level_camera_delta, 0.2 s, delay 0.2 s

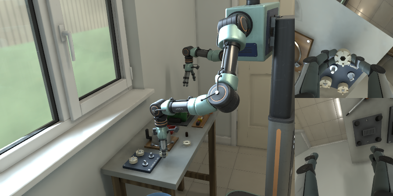R 269 580 1974, 0 100 0, -58 0 -82, 126, tips 0 -75 146, 12 74 147, -12 74 147. L 14 687 1157, 1 100 -1, -1 -1 -100, 33, tips 0 24 144, 12 -24 146, -12 -26 146. Base. Camera 745, -3 33 95, 100 10 0

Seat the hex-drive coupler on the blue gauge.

R499501501 L445489531501482500485t500471487i500523492m500524492 B500500500
